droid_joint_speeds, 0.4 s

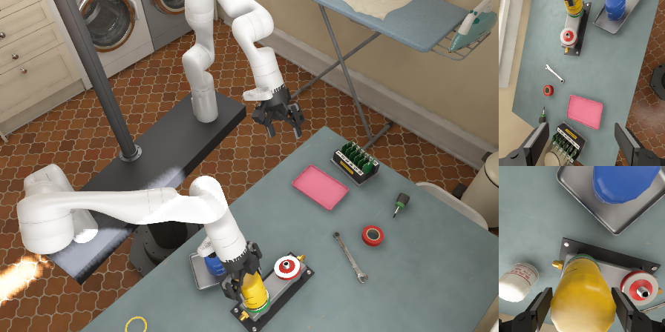R joints -18 53 -69 77 67 71 133, 680 -220 946, 34 -5 -94, -9 99 -8, 78. L joints -1 10 -23 98 6 45 64, 539 162 1079, 45 -16 -88, -90 -7 -44, 85. Camera 943 -514 1960, -38 47 -80, 81 58 -4

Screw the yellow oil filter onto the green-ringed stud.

[-0.06, 0.22, -0.39, 0.00, 0.33, 0.28, 0.56, 0.08, 0.00, 0.00, 0.00, 0.00, 0.00, 0.00, 0.00, 0.00]
